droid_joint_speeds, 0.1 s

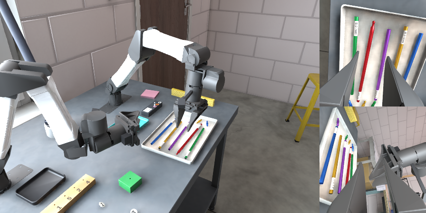R joints 38 23 143 -76 60 92, 330 69 125, 38 93 -1, 4 -1 100, 30. L joints 14 42 54 83 80 100, 486 120 98, -4 -17 -98, -100 7 2, 40. Camera 740 -556 581, -40 78 -49, 89 45 0

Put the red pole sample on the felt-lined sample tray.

done
